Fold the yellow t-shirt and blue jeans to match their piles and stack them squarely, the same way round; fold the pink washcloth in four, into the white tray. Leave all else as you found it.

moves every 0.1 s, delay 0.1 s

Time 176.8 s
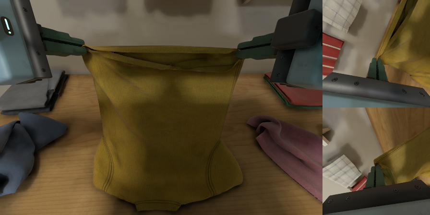C545 R536532316467550580483580443002e621540270 L463532316533550580518580443003e372530262 E500545

R501523526499502497500 L501522526498498503500
R500524528498502497500 L500524528498498503500
R500525529498501497500e495509504 L500525529498499503500
R501527530498501497500e495509504 L500527531498499504500e509509508
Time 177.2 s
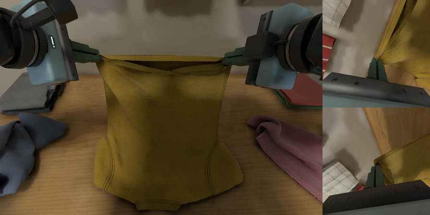C545 R536542328471553579485579441002e619546272 L463541327529554579515579441003e375535266 E500545

R501527532498502496500e492510506 L501527532499498504500e510508511
R500528533498502496500 L500528534498498504500e511509511
R500529534498502496500 L500529534498498504500
R500528535498502496500 L500529535498498504500
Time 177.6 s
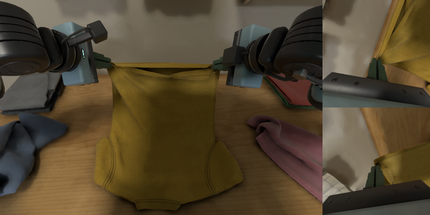C545 R536554342476558578488578439002e616551274 L463554341524558578512578438003e380539271 E500545

R500528535498502496500 L500529535498498504500
R500528535498502496500 L500528535498498504500
R500528535497502496500e484506510 L500528535498498504500
R500527534498501496500e482505511 L500527534498499504500
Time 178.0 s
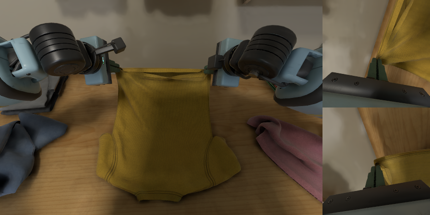C545 R536567357482562576492577436002e609556279 L463567357518562576509576436003e387544277 E500545

R500526533498501497500e482505510 L500527532498499504500
R500526531497502496500e480504511 L500527531497498504500
R500525529498503495500e478503511 L500526530497498505500
R500525527498503495500 L500525527497498505500
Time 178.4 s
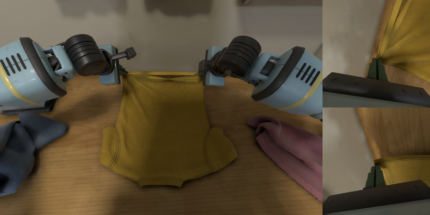C545 R536579372487566574495574433002e601557283 L463579371512566574506574433003e396548282 E500545

R500523526497502495500 L500523525498497505500
R500522523497502496500 L500523523498498505500
R500520521498502496500 L500521521498498505500
R500518518498502496500 L500518518498498504500
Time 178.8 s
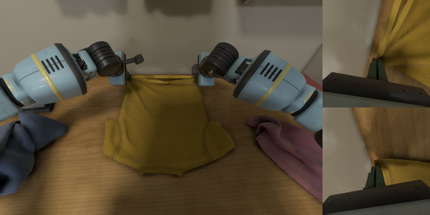C545 R536590383495570572498572430002e590559288 L463590383505570572502572430003e407551287 E500545

R500514515498502496500 L500515514498499503500
R500507509 L500509508499499502500
R500502503 L500503503
hold
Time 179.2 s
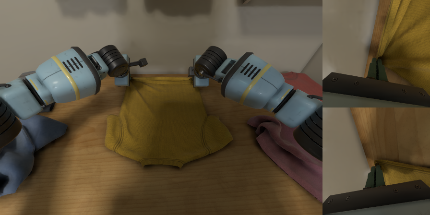C545 R536596390500572570500570428002e582560290 L463596389500572570500570428003e416553289 E500545

hold
hold
R500500501500500500512 L500499501500500500511
R500499503500500500524 L500499503499500500523
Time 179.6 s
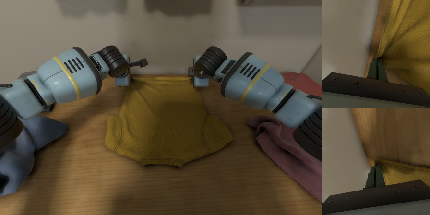C545 R536596390500571570500570429002e582560290 L463596389500572570501570428004e416553290 E500545

R500498505499500500500 L500498505
R499497507498499500510 L500498507498501500504
R499499509497499500500 L501499509498501500500
R500500511498500500500 L500499511498500500500
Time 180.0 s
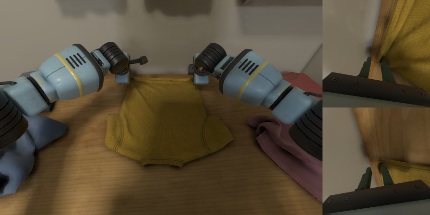C545 R536595392499573569501569427028e579559291 L463595392500573568500568427028e419552290 E500545

R500499513 L500499513
R500497513 L500498513
R499493509 L500493509
R500486504499500500500 L500486505
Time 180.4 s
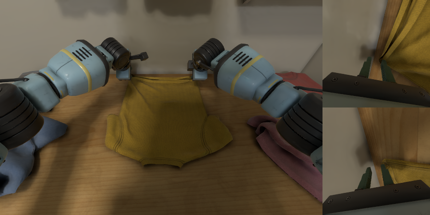C545 R536594398500574567500567426028e572556292 L463595397500574567500567426028e426551292 E500545

R503477498498500500500 L498477498498500500500
R506472490496500500500 L495472490496500500500e488481500
R509471481493500500500 L491470481493500500500
R510473474490499500500 L490473474490499500500
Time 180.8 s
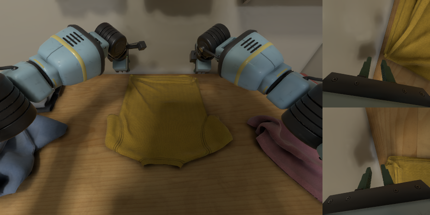C545 R537584395500577564500564423028e573551293 L461584395500577564500564423028e425546292 E500545

R512482476491496498500 L488482478491496498500
R514491480493492495500 L487491484493493496500
R517496479493489494500 L484495486494490494500
R519494476493487493500 L481493484494487493500
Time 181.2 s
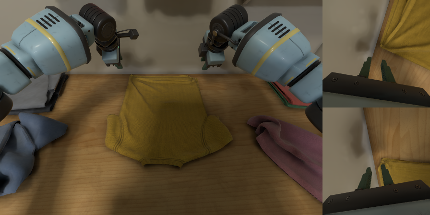C545 R543577385499584554510554416028e582547292 L456578386499584554509554416028e418540291 E500545

R521492474492486493500 L480492482493486492500
R522492473492485493500 L480493481492486492500
R522493474492486492500 L479493482493486492500
R521494476492487492500 L480494483493486493500
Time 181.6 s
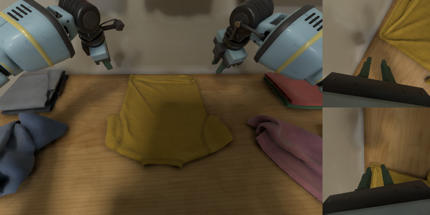C545 R553574374498590544533542416028e593545288 L447574378499589545533543416028e410539288 E500545

R518495479493488494500e516492493 L483495485494488494500
R514496483494490496500e513492494 L487496488495491495500
R508498490496495497500 L492497493497495497500
R502499497499499499500
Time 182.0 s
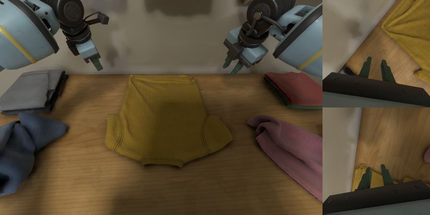C545 R560572365499594535550531419028e600542285 L440572372500593538550533420028e403539286 E500545

R500500500
R500500500500500500500
R500500500
R501500499 L501500499
R502500498 L502500498 B502502500
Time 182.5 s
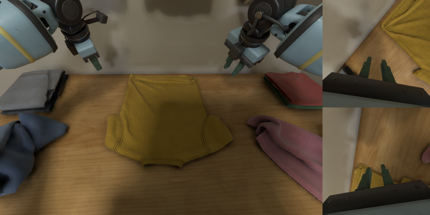C545 R560572365500594535550530419028e601542285 L440572372500593538550533420028e403538286 E500545

R503500496 L503501496 B504503500
R503500496 L503501496e497497499 B506504500
R505501494 L504501494 B507505500
R506500492 L506499492 B507506500
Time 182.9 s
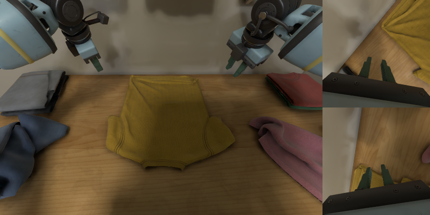C545 R561571363500594535550530419028e603542283 L442571370500593538550533420028e402538285 E500545

R507500491 L507499491 B508506500
R507500490 L507500490 B510507500
R508501490 L508501490 B511508500
R508501489 L508501489 B512509500
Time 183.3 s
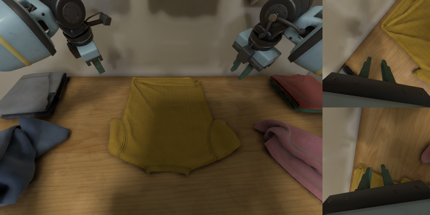C545 R564571359500594535550530419028e607543281 L445571366500593538550533420028e401538284 E500545

R509500488 L509500487 B512509500
R509500488 L510500487 B512509500
R510500487 L510500487 B513510500
R510500487 L509500488 B513510500
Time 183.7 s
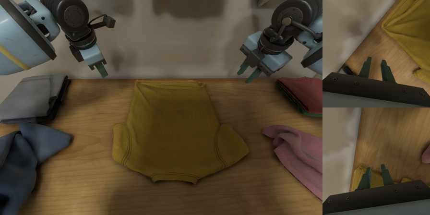C545 R568571354500594535550530419028e613544277 L449571360500593538550533420028e399538283 E500545

R509500488 L508501488 B513509500
R509500487 L509500487 B512509500
R510500488 L510500488 B512509499
R509500489 L509500489 B511509499
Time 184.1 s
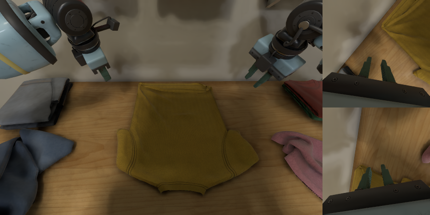C545 R572571348500594535550530419028e618544273 L453571355500593538550533420028e398539282 E500545

R508500489 L508500489 B511508500
R506500490 L507500490 B510507500
R506500491 L506500491 B509506500
R506500493 L506500493 B507505500
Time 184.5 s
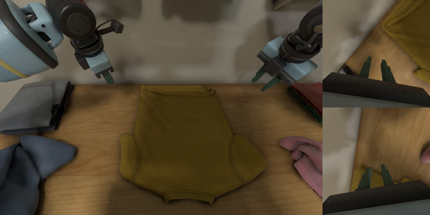C545 R576571343500594535550530419028e622545269 L456571350500593538550533420028e398539282 E500545

R505500494 L505499494 B506505500
R503500495 L504499495 B504504500
R502500497 L502500497 B503502500
R502500498 L501500498
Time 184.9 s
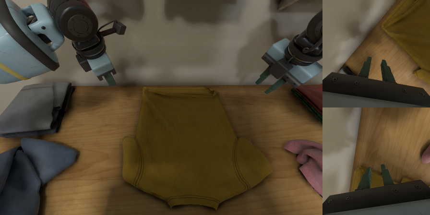C545 R578571341500594535550530419028e625545267 L458571348500593538550533420028e398539283 E500545

hold
hold
hold
hold
hold
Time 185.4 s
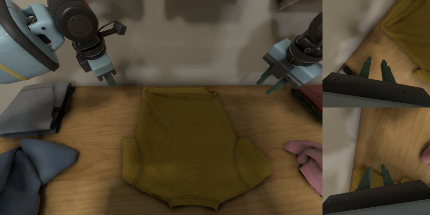C545 R578571341500594535550530419028e625545266 L458571348500593538550533420028e397539283 E500545

R492500494499497500500 L502500500500498499500
R484500487498494499500 L504500501499495498500
R479501483498492499500 L505501501498493498500
R477501482498491499500 L506501502499493498500
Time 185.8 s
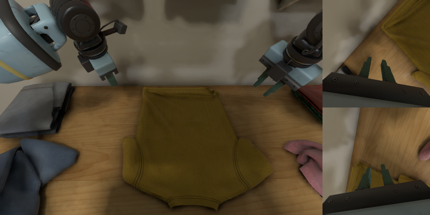C545 R573571337499594533555528422028e624545267 L459571348500593537555531422028e398540284 E500545

R474502481497490499500 L507501502499493497500
R471502480496489499500 L507502502498492497500
R468502479496488499500 L507503503498491497500
R467502478496487499500 L508503503498490497500
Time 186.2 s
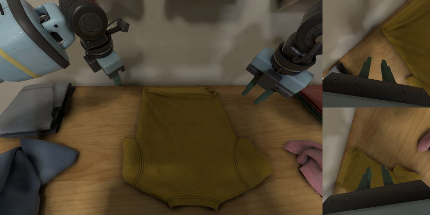C545 R561572328495596528567524430028e622545269 L462572349499594535565527429028e402540285 E500545

R465503478496487498500 L509503504498490497500
R463504478496487498500 L509504504498490496500
R461504478496486499500e481498516 L509506505498489496500
R460504478496486499500 L509506505498489496500
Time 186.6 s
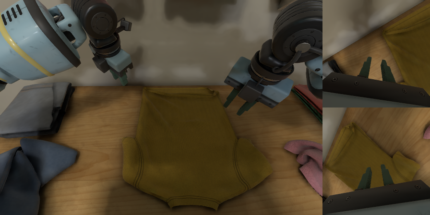C545 R545574319493597521581518444028e616546275 L466574351499595532577521439028e406541287 E500545

R460504480496486499500 L510506505498489496500
R459504481496486499500e475490517 L510506506498488496500
R457504481496486498500e470486518 L510506506498488496500
R455504480497487498500 L510506506499489496500
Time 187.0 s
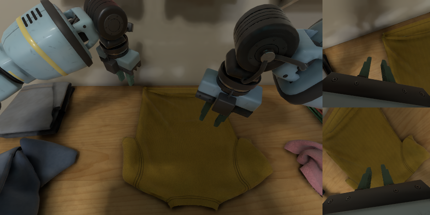C545 R527575310491599514591514462028e605544282 L470576353499596528587514453028e412542289 E500545

R454506481497487499500 L510507507499489497500
R455506482498488499500 L510509506498489497500
R456507484498488499500 L510509507498489497500
R457507485497488499503 L509510508498489497500
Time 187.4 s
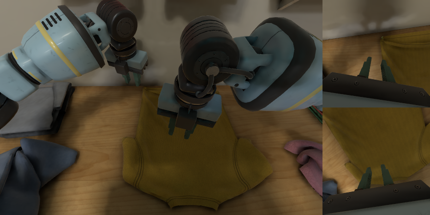C545 R507578301492599508597510480028e588543290 L475580356500597526595509469028e418544291 E500545

R460508487497489499500 L509511508498490498500
R463508489498489500500 L509511508499490498500
R466509492498490500500 L509511508499490497500
R470510494498491499500 L508511507499491497500
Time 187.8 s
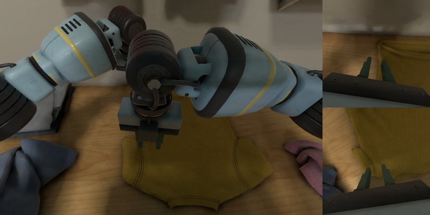C545 R490581296492600503600508496031e571544294 L479584360499597524599505484028e425545292 E500545

R474512496499491497500 L507511507499492498500
R478514498500491496500 L507510507499493499500
R482516499500492496500 L507508506499493499500
R486516499500494496500 L505507505499494498500
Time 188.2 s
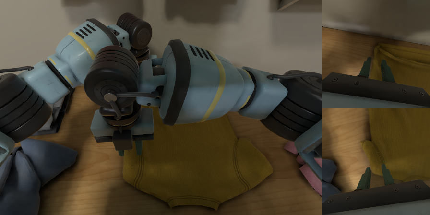C545 R479587294497600500599503510031e558545294 L482589363499598522600502496028e432547293 E500545

R492510500 L503505503
R497503500
hold
hold
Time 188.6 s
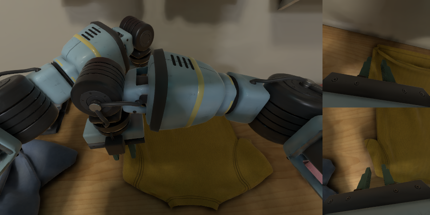C545 R476591294500600500599500514031e552546293 L483591364500598521600500500028e435547293 E500545

R500502500500499500500 L500502501
R500506500 L501506502
R500508500500500499500 L502509502
R500509500 L502510502499500500500
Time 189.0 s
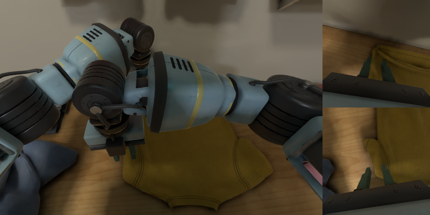C545 R476592294500600500599500514031e552547293 L483592364500598521600500500028e435548293 E500545

R499510500500500498500 L501510502
R500511500 L501511503
R500511500500500499500 L501511503
R500510501500500499500 L502510502499499500500
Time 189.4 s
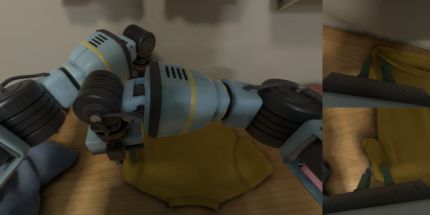C545 R476597294503600500599497514031e551549293 L484597365500598520600500500028e438550292 E500545

R500508500 L502508502
R500507500500500499500 L501507502
L500504501500500501497
R500502500 L500501500500500501509
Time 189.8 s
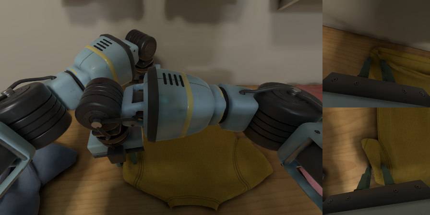C545 R476600294504600500599496514031e550550293 L484600366500598519600500501027e440551292 E500545

L500502500500500500500
hold
hold
hold
R502501500500500500495 L502501500500500500495
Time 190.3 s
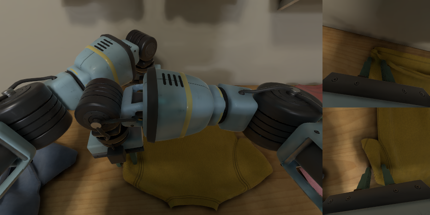C545 R476600294504600500599496514031e550550293 L484600366500598519600500501027e441551292 E500545

R504501501500500500490 L503501500500500500490
R504501501 L503501500
R503501501500500500494 L503501500500500500496
R503501501 L503502500
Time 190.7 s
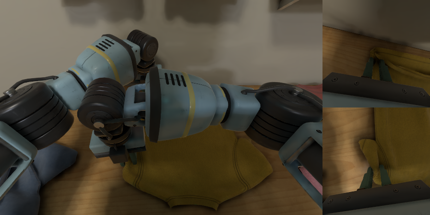C545 R477600294504600501599496514015e551550293 L485600366500598519600500501014e441551292 E500545

R503502500500500500495 L503502501500500500496
R503502500 L503501501
R503501501 L503501500
hold
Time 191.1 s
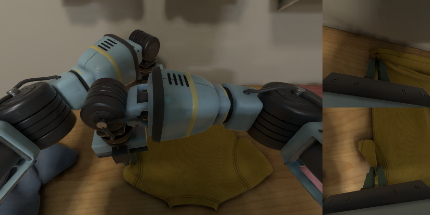C545 R478600295504600501599496514010e552550293 L487600366499598519600500501009e443551292 E500545

hold
R501502500499500500497 L501502500500500500497
hold
R501501500500500500503 L501502500499500500503
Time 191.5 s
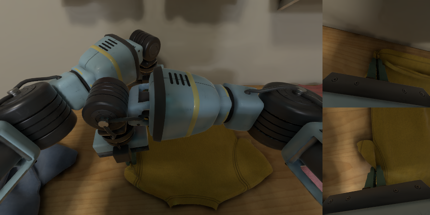C545 R479600295504600500599496515005e553550293 L487600366499598520600501501004e443551292 E500545

R501502500500500500495 L501502500499500500495
hold
hold
hold
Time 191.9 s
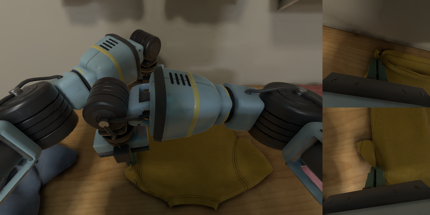C545 R479600295505600500599495515004e553550293 L487600366499598519600501501003e444550292 E500545

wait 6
R501496500500501502500 L500498500501500500500
R503490500500502503500 L501494500502500500500e493495501
R505485500499503503500 L502491501503500500500
R507484499499503503500 L504489500503500499500
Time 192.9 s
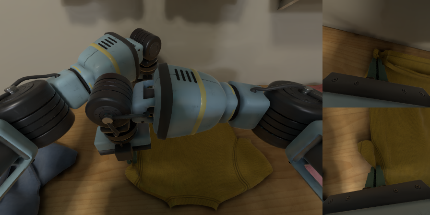C545 R480597295502600500599498513003e555550293 L487598366499598521600501501003e443549292 E500545

R510483500500503504500 L506489500503500499500
R512483500500503504500 L506489500503500500500
R515485500499503504500 L508490500503500500500
R518487500499504505500 L509491500503500500500
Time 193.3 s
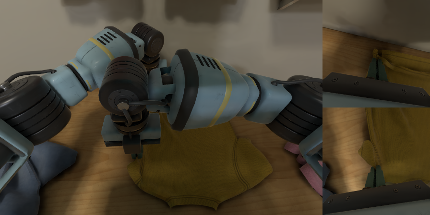C545 R485590294496600500600504508003e561548294 L490594366500597525600500501003e441548292 E500545

R519490500499504505500 L511492501503500500500
R521493499499504505500 L512495500504500500500
R522497499499504504500 L512498500504500500500
R521501500500504504500 L511501500503500500500
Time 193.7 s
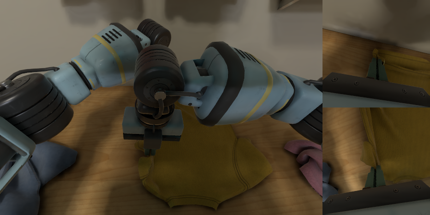C545 R493586294488599499599512502003e573548293 L495591366500595531600500501003e443546292 E500545

R519505500500503505500e529506493 L510503500503500500500
R518508500499503505500e528508492 L509505500504500500500
R516511500499504504500e524509492 L508506500504500500500
R513513500499504504500 L507508500503500500500
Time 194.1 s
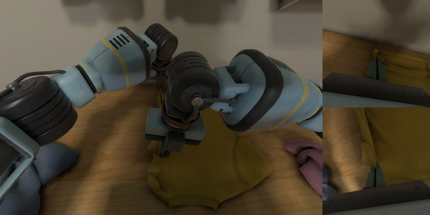C545 R502588294482598499598518497003e585551291 L499592366500593536600500501003e444548292 E500545

R510514500500503504500 L506509500503500500500
R508514501500503504500 L504509500503500500500
R505514500499503503500 L502509500502500500500
R503512500500502503500 L501508501502500500500
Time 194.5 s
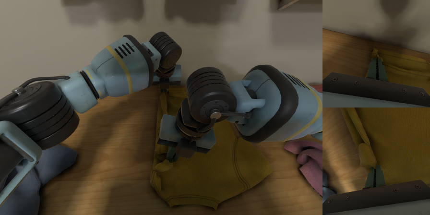C545 R506594295476597500597524492003e593556287 L501596366500592540600500501003e445550292 E500545

R502508500 L501505501
hold
hold
hold
hold
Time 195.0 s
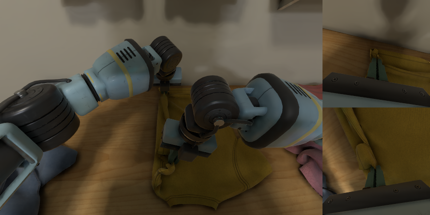C545 R507597294474597500596526491003e596558286 L502597366500591541600500501003e445551292 E500545

R502500500500501493513 L502501500500500500511
R504500500500501485527 L504501500500500500523
R506500500500500483500 L506500500501500500500
R510500500500500484500 L508500500502500500500
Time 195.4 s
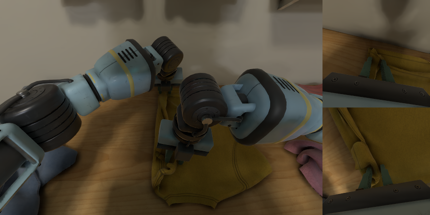C545 R508597294488599500599512490030e591556288 L503598366500591541600500501026e446551292 E500545

R516500499500500490500 L511500500502500500500
R521500499 L513500500502500500500
R525500499 L514500500503500500500
R525500499 L514500500
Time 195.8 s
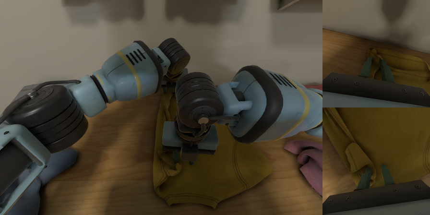C545 R515597294500600500600500490030e590552289 L508598366500590544600500501026e449551291 E500545

R524499500 L513499500502500500500
R523497500 L514496500502500500500
R520489499 L513489500503500500500
R514480499 L512480500
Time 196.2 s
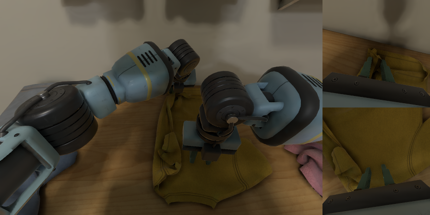C545 R526596294499600500600501490030e600552284 L514596366499588547600500501026e455551290 E500545

R509471500e506481498 L509471500502500500500e506481499
R507468500e504472499 L505468499502500500500
R510477503e508475496 L495476495
R514489507501500500500e511486493 L487488489498500500500
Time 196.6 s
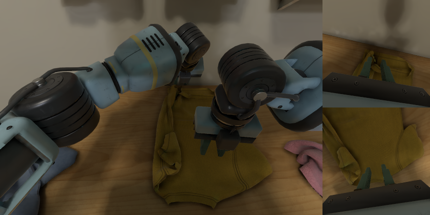C545 R530584294499600501600501490030e604544283 L517584366499587550600500501026e457544290 E500545

R518495510e515493490 L481493486496500500500
R521494511502500500500 L478492484496500500500
R524493513 L475492481496500500500
R526493514502500500500 L473492479495500500500
